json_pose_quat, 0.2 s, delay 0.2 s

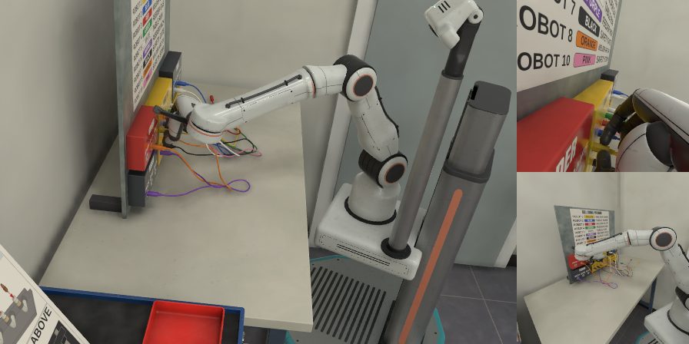R 634 329 144, 56 -11 -82, 32 -88 34, 0, tips 21 53 154, 26 82 158, 9 64 89, -14 61 79, -31 59 72. Base. Camera -102 1473 918, 30 -78 -55, -90 -42 11
{"arm": {"position": [0.634, 0.329, 0.144], "rotation": [0.120, 0.931, 0.209, 0.274], "gripper": 0.000, "thumb": [0.021, 0.053, 0.154], "index": [0.026, 0.082, 0.158], "middle": [0.009, 0.064, 0.089], "ring": [-0.014, 0.061, 0.079], "little": [-0.031, 0.059, 0.072]}, "base": [0.000, 0.000, 0.000]}

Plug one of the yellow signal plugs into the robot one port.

{"arm": {"position": [0.617, 0.325, 0.153], "rotation": [0.123, 0.932, 0.206, 0.271], "gripper": 0.009, "thumb": [0.024, 0.046, 0.154], "index": [0.025, 0.089, 0.156], "middle": [0.009, 0.063, 0.097], "ring": [-0.014, 0.060, 0.081], "little": [-0.031, 0.058, 0.074]}}
